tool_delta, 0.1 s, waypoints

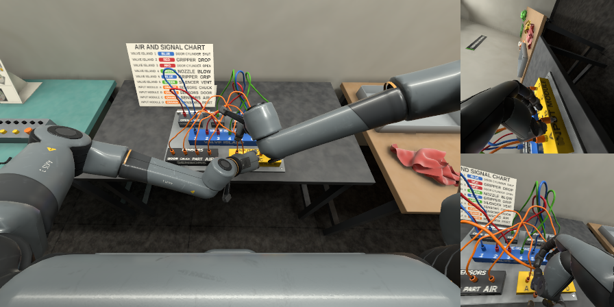R 28 495 396, -36 93 3, 39 12 91, 0, tips 17 37 107, 24 51 109, 6 45 63, -14 42 56. L 56 613 351, -9 81 58, -97 6 -24, 24, tips 17 -27 124, 25 -67 125, 6 -67 124, -14 -67 121. Base. Head 0 57. Camera 713, 0 84 54, 100 0 0

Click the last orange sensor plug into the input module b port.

R501500499500500500501t500506497i499494496m500500500r500500500 L501500499500498500499t500500500i500500500m500500500r500500500 B500500500
